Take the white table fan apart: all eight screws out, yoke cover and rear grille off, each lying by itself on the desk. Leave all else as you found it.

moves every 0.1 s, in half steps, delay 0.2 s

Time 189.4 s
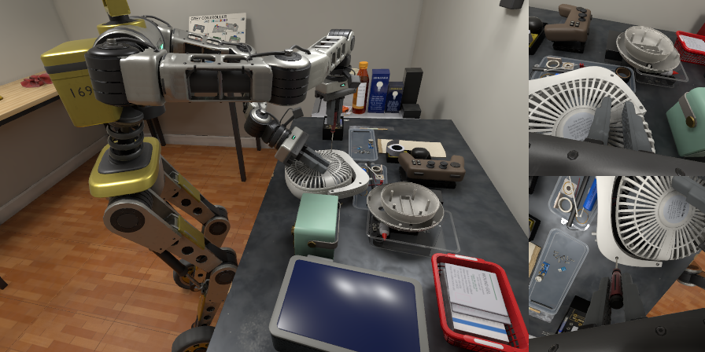C535 R542596448497600499414497450014e506542387 L531610409579551466460501408016e476556494

R497512498500526500500
R498514496
hold
hold
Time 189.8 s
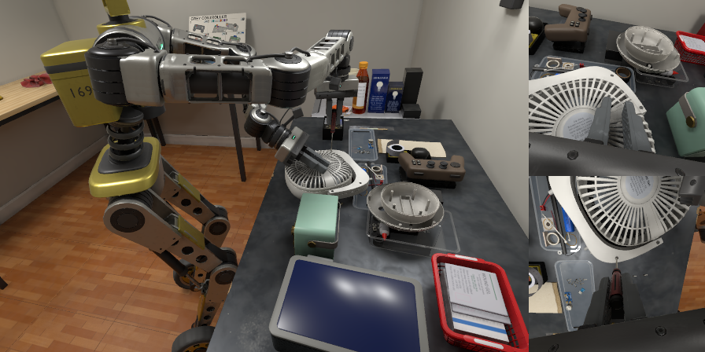C535 R542596448498600500400498502014e506543386 L531610409579551466460501408016e476556494

R498514499499450502500
R498514499500400503500
R498514499500380503500
R498512496500378503500
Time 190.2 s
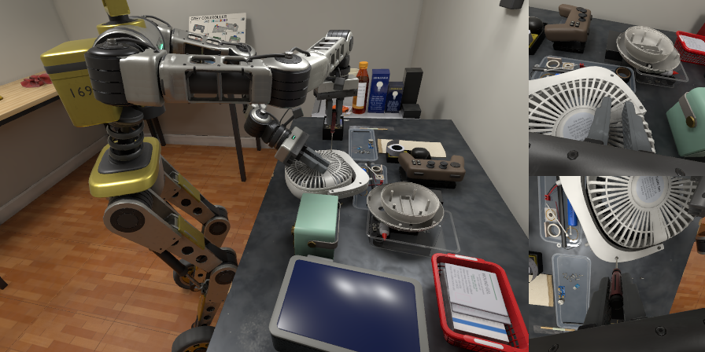C535 R542596448499600500402499478014e506543386 L531610409579551466460501408016e476556494

R498512496502376501500
R498512496502374504500
R500512497500374503500
R500512497500376503500
